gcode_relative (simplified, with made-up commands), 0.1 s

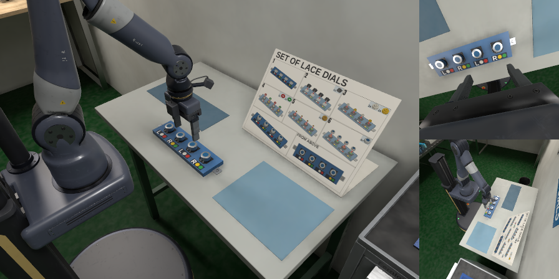R 364 -86 138, 1 1 -100, 1 -100 -1, 80. Base. Camera -6 -703 710, 45 61 -65, 77 -63 -6

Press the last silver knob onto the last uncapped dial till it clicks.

G4 P0
